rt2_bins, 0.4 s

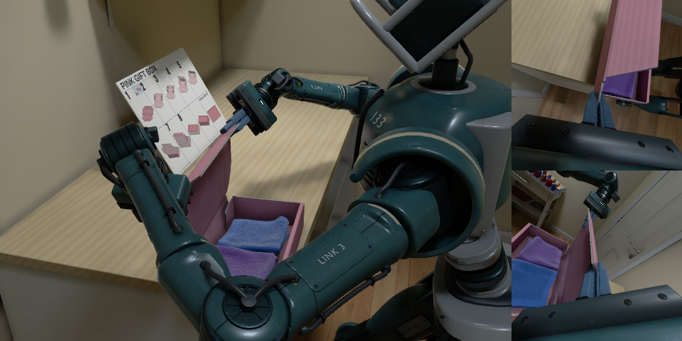R 442 -63 1038, 23 94 -24, 59 6 80, 2. L 433 224 985, 5 -51 -86, -100 -10 0, 2. Base. Camera 42 874 1441, 31 -84 -44, -94 -33 -2

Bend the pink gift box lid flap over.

0 125 128 123 134 74 127 254 128 128 128 128 128 128 255 128 128 128
